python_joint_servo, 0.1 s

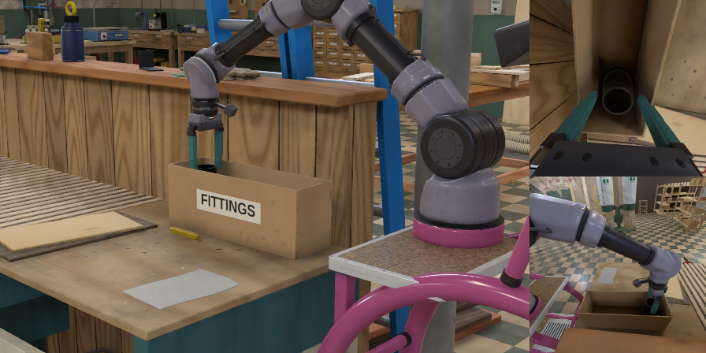R joints 1 45 11 79 -28 67 -8, 894 -22 153, 0 0 -100, -4 100 0, 76. Camera -566 1302 574, 67 -71 -22, -72 -69 0
arm.servo_j([0.011, 0.780, 0.199, 1.376, -0.489, 1.176, -0.144])
arm.gripper.move(0.076)

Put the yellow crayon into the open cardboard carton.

arm.servo_j([0.002, 0.726, 0.191, 1.328, -0.515, 1.300, -0.189])
